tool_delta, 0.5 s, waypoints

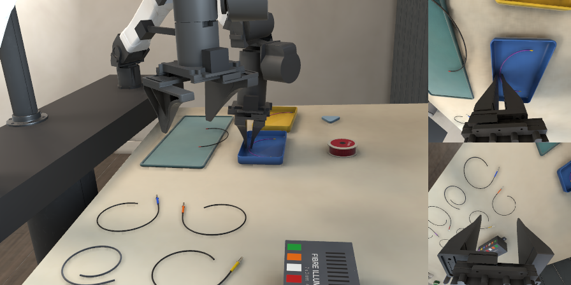R -55 214 652, -1 100 -1, 82 2 58, 75. L 49 363 916, -11 99 -13, 99 10 -10, 8. Camera 380, -2 36 93, 100 7 0

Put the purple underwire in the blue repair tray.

R500500500 L501496489502502500501
